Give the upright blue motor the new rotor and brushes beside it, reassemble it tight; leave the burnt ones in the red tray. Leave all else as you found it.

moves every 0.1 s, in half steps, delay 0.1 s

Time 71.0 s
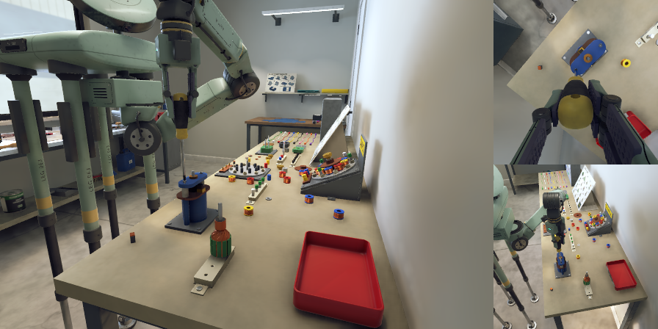C515 R465509406500600500585500553031e497489479

R503506500500390500500e484482518
R504506499500392500500e491490511
R503506500500392500500e495494507
R503506500499390499500e501502504
R503506500499396499500e503504503
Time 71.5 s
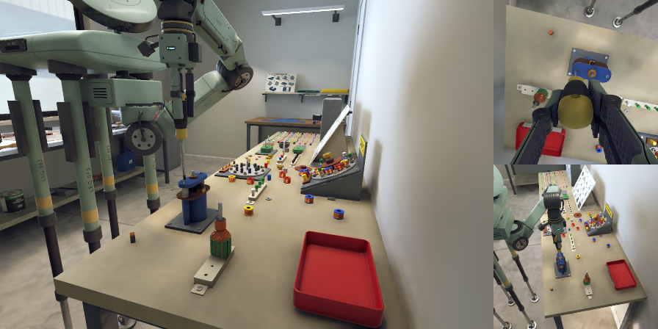C515 R465509406500600500501500600031e491482484

R503506500500424500500e504508499
R503504500500456500500e510514493
R501498499500494500500
R501492499500526500500
R499490499499560499500
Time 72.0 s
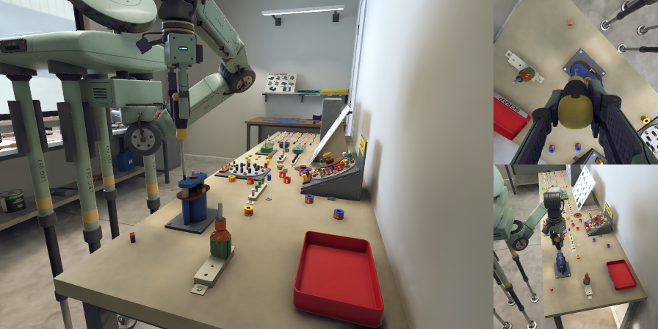C515 R465508406499600501461499592031e493485483

R497494500499584499500e523530471
R500500500500594500500e509514486
R500500500500596500500e500500497
R497500500500596500500e499498499
R497500500500596500500e499498499
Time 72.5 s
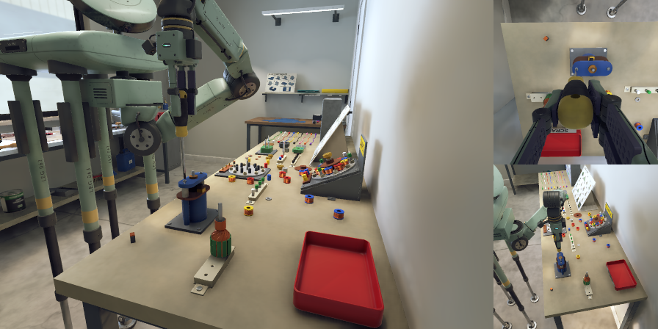C515 R465507405500600500541500591031e497490478

R500500500500596500500e500500500
R500500500500590500500e501500499
R499508501500566500500e504506499
R499514501500540500500e507512496
R500510500500518500500e506510497
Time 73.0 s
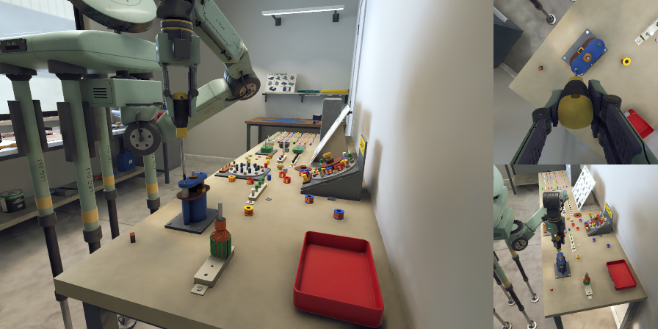C515 R464509406500600500593500538031e497490478

hold
R501506499500500500500
hold
R501506499500492500500
R501506499500452500500
R501506499500410500500e464450543
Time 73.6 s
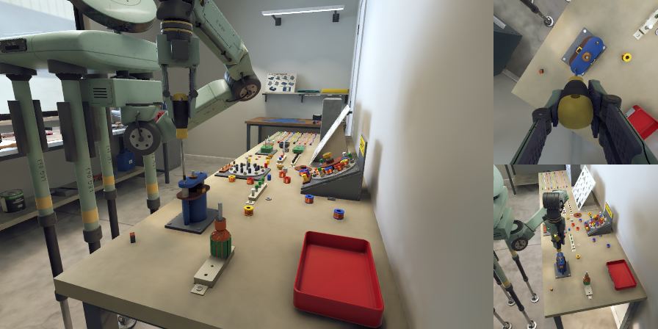C515 R464509406500600500594500535031e498491477

R501506499500392500500e464454541
R501506499500386500500e481478520
R503506500500386500500e495496507
R503506500500388500500e501504501
R503506500500384500500e503504500
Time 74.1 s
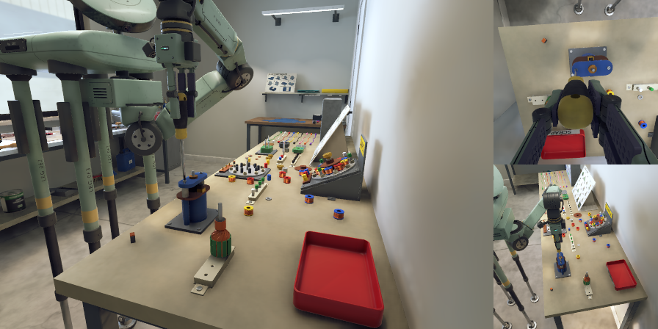C515 R465509406500600500527500596031e491483484

R503506500500388500500e503504503
R503506500500384500500e503504503
R501506501500388500500e503504503
R501506501500386500500e503504503
R501506501500386500500e494496508
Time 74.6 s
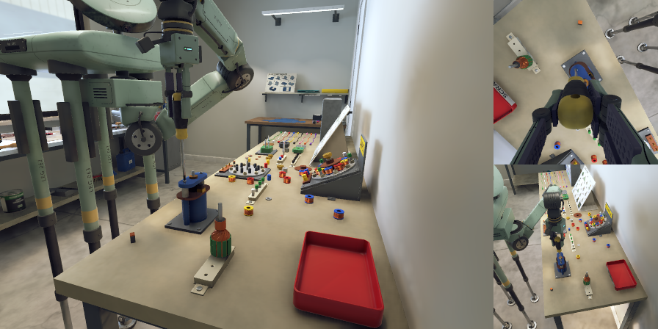C515 R465509406500600500430500571031e492483484

R500506500500386500500e494494508
R500506500500386500500e498498504
R500506500500386500500e500500500
R500506500500388500500e501502501
R500506500500388500500e501502501
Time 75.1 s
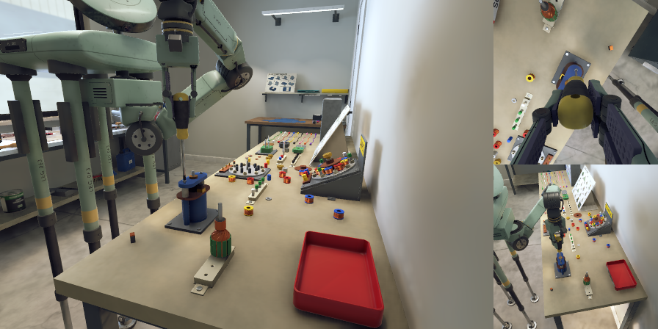C515 R465508406500600500403500474031e491482485

R500506500500388500500e501502501
R500506500500386500500e500502500
R500506497500388500500e501502499
R500506497500388500500e501502499
R500506497500386500500e501502499
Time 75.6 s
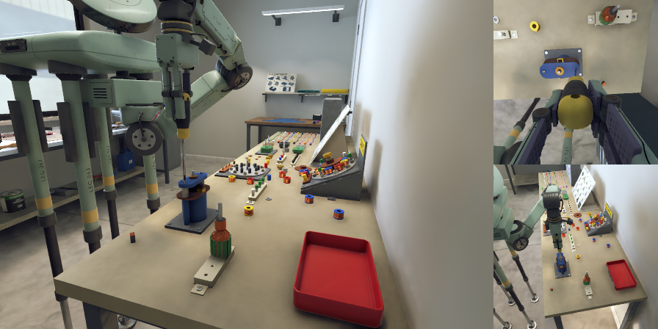C515 R464508406500600500473500404031e491482485

R501506499500386500500e496496504
R501506499500394500500e488486511
R500506500500432500500
hold
hold
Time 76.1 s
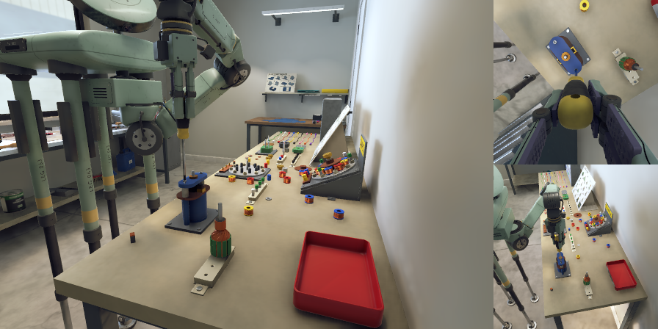C515 R464508406500600500559500420031e489480487

R501506499
R501504499500500500500
R501496499500514500500e512512489
R500486500500530500500
R503480503500544500500
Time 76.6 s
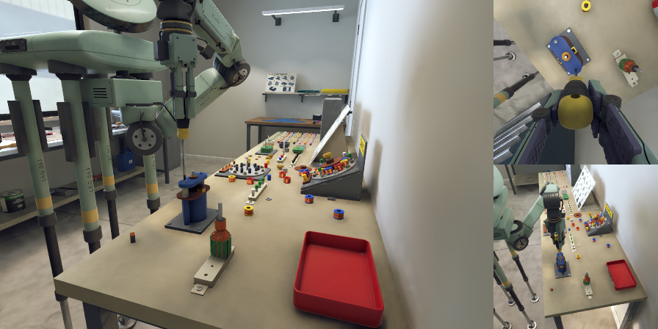C515 R464508406500600500557500418031e489480486

R503480506500556500500
R502484509500576500500e524530476
R504488510500596500500e512516492
R504490513500604500500e497498511
R503492516501604499500e492492518
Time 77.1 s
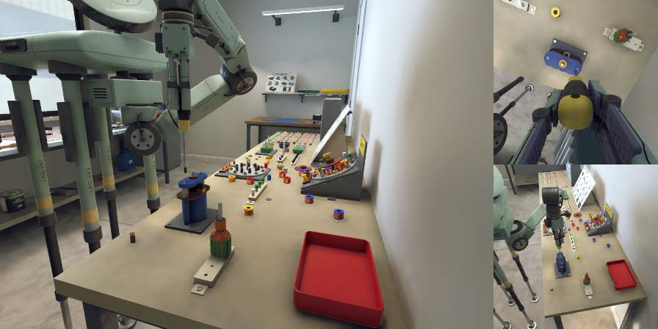C515 R465504408499600500496500400031e494486481

R504494513499608499500e493494517
R505494512500608500500e493494517
R504494513500606500500e493496517
R504496513500608500500e493496517
R504498513500608500500e493496517
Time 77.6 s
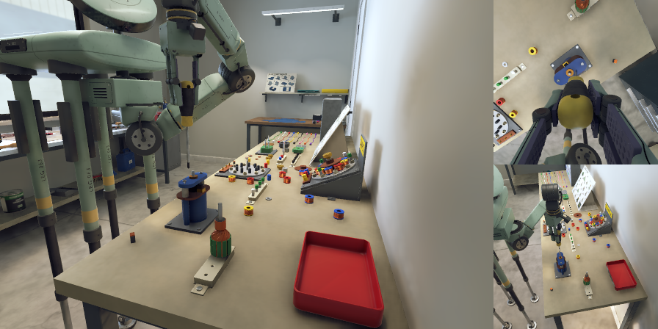C515 R466502411500600500414500450031e492485486

R505498512500608500500e493496517
R506498513500608500500e495498515
R505498514500606500500e495500515
R504500513500606500500e495500515
R504500513501606499500e495500515
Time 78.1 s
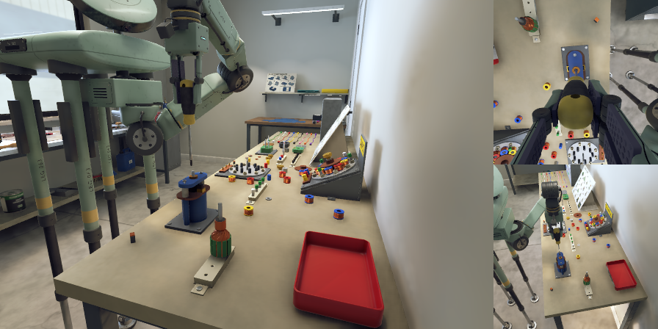C515 R468501415500600500412500548031e491484490

R504500513501610499500e496500514
R504502513500608500500e496502514
R504502513500608500500e496502517
R505504512500608500500e498504515
R505506512501608501500e499504514
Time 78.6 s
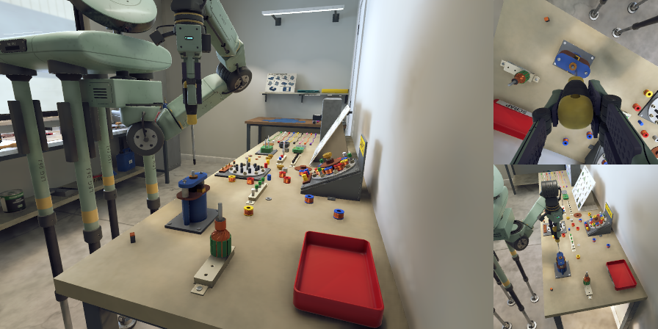C515 R469502418500600500494500600031e490485494

R504506513501606501500e499506514
R504510513500602500500e501510513
R505514512500596500500e505514512
R502516509500576500500e508516509
R503518506500552500500e510516505
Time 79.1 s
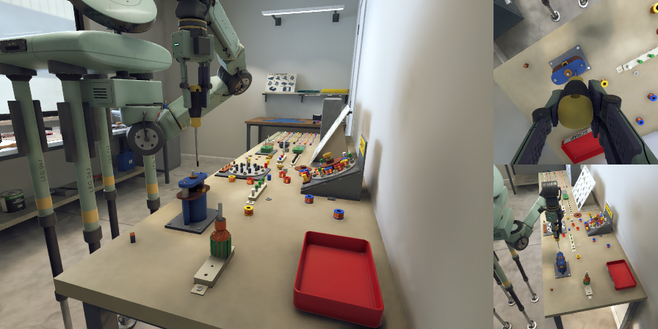C515 R470504422500600500580500560031e491487498

R500512503500526500500e507512502
hold
hold
hold
R504500510e495502512
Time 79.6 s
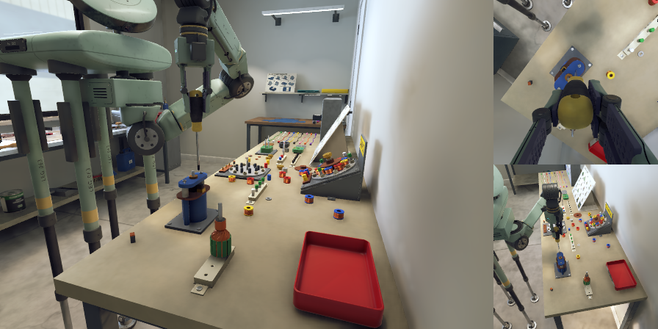C515 R470507423500600500592500539031e492490498

R507502520e492502524
R505504517e493504519
R501506504
R499508499
R500508500
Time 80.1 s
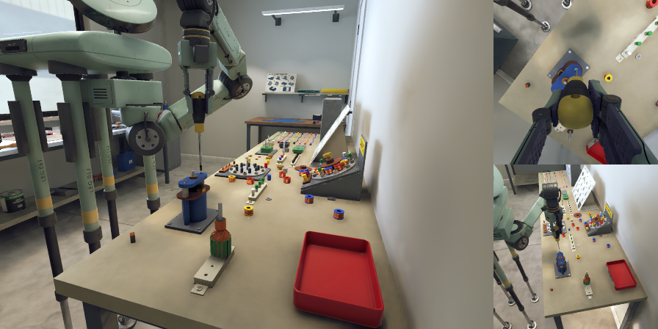C515 R471508425500600500592500540031e491490502

R500508500
R500510500
R500508500
hold
hold
